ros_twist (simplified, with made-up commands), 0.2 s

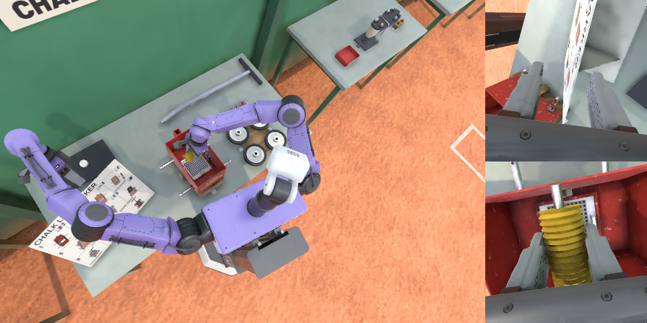R 392 96 247, -5 23 -97, 98 21 0, 42. L 439 529 337, -44 -24 -86, 76 42 -50, 50. Base. Camera 12 219 1321, 23 -27 -93, -44 -88 15

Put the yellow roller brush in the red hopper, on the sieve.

right_twist: {linear: {x: -0.001, y: 0.006, z: -0.038}, angular: {x: 0.00, y: 0.00, z: 0.00}}
right_gripper: {position: 0.032}
left_twist: {linear: {x: 0.000, y: 0.000, z: 0.000}, angular: {x: 0.00, y: 0.00, z: 0.00}}
left_gripper: {position: 0.050}
cmd_vel: {linear: {x: 0.000, y: 0.000}, angular: {z: 0.00}}
